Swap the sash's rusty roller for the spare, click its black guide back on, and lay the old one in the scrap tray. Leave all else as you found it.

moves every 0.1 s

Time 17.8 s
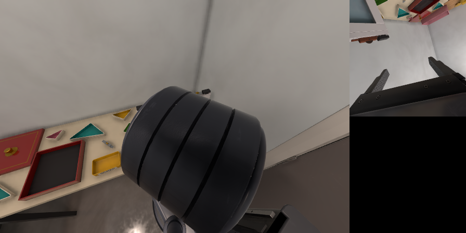C553 R486590332404511527472493404110e509528264 E465552

hold
E510497
E535490
E567480
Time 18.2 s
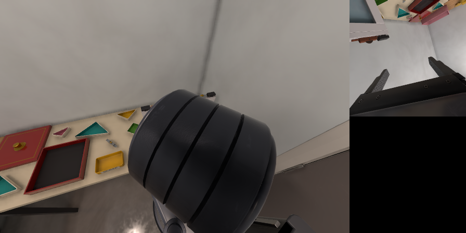C552 R494591333407511535464493407110e512528263 E469551

E593473
E603470
E592473
E562482
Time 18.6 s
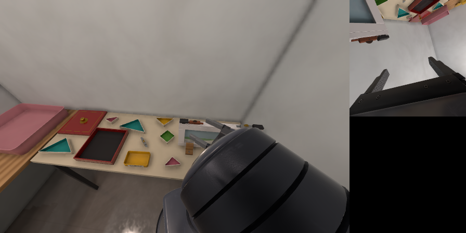C545 R535593328428511569430493429110e523530257 E493544

hold
hold
hold
hold
hold
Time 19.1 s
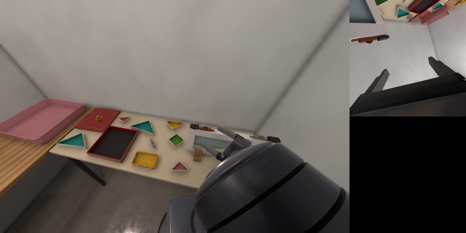C543 R542593326434511574425493434110e525530255 E497543

hold
R500500501501499498500
R500500502502498495496
R499501504504497492500
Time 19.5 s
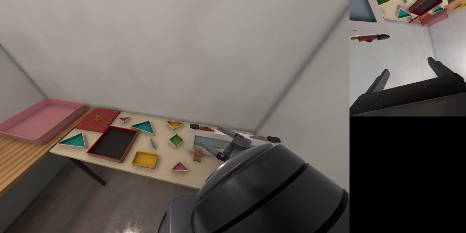C543 R542593326433512573426498432106e525530255 E497543

R499501506506497488497
R499501507508496486500
R498502506508494484496
R498502507508494484500
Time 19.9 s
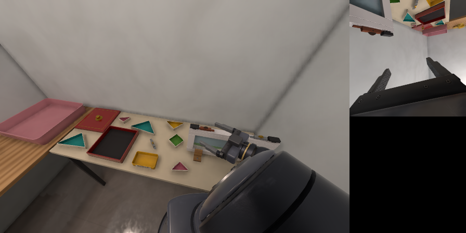C543 R541594329431518570432518429099e525531253 E497543

R499502507508494484497
R499502507509493485500
R499502507509493485500
R498502507508493485500
